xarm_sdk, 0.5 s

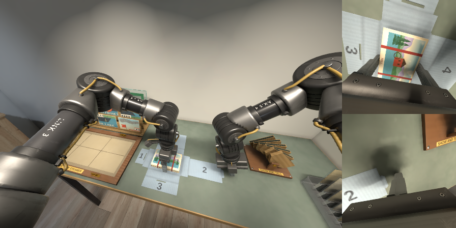R 410 -240 20, -4 -34 -94, -13 -93 35, 0. L 446 60 14, 0 0 -100, 99 -13 0, 95. Base. Camera 134 11 549, 79 8 -61, 11 -99 0
right.set_servo_cartesian([410.2, -240.3, 20.2, 159.8, -0.1, -7.6])
right.set_gripper_position(0)
left.set_servo_cartesian([445.6, 59.9, 13.5, 180.0, -0.2, 82.8])
left.set_gripper_position(732)
base.move(0.0, 0.0, 0.0)

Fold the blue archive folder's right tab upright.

right.set_servo_cartesian([411.1, -241.8, 10.3, 159.9, 0.0, -7.6])
left.set_servo_cartesian([448.9, 44.4, 5.3, 180.2, 0.0, 82.8])
